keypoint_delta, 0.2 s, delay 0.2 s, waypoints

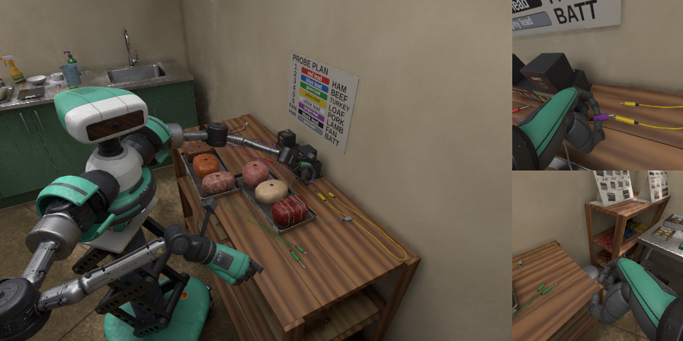R -25 666 520, 30 81 51, 84 3 -54, 11, tips 18 28 106, 18 66 107, 6 44 74, -10 40 66, -21 39 60. L 245 845 1098, 35 91 -22, -46 -4 -89, 1, tips 17 -35 107, 22 -56 108, 7 -45 63, -10 -43 56, -22 -42 51. Base. Camera 905, 0 57 82, 100 0 0

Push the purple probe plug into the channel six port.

R499500500498501501505501496t500500500i500500500m500500500r500500500l500500500 L486431509514496505502500499t504482489i500516489m500500500r500500500l501501501 B500500500
